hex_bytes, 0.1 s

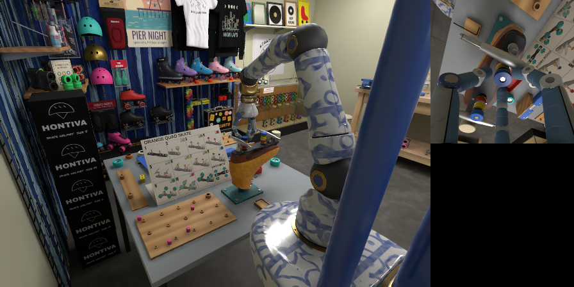R 133 366 917, 0 100 0, -52 0 85, 33, tips 0 -25 147, 20 12 146, -21 12 146. Base. Camera 1424, 0 40 92, 100 0 0

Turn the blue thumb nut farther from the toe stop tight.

8008008007F8808550C54800800800800800800800800800800800800
